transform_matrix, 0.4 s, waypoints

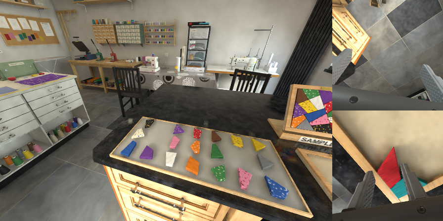R -6 -688 45, 0 0 -100, 48 -88 0, 43. L 218 263 432, 0 0 -100, 0 100 0, 110. Base. Head -23 31. Camera 123 -35 414, 79 -34 -51, -39 -92 0
right matrix: 0.880 0.475 0.003 -0.006 0.475 -0.880 -0.003 -0.688 0.001 0.004 -1.000 0.045; gripper: 0.043
left matrix: -1.000 -0.001 0.001 0.218 -0.001 1.000 -0.001 0.263 -0.001 -0.001 -1.000 0.432; gripper: 0.110
base: 0.000 0.000 0.000
head: -0.403 0.535

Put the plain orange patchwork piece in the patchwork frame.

right matrix: 0.893 0.450 0.001 0.092 0.450 -0.893 -0.004 -0.639 -0.001 0.004 -1.000 0.069
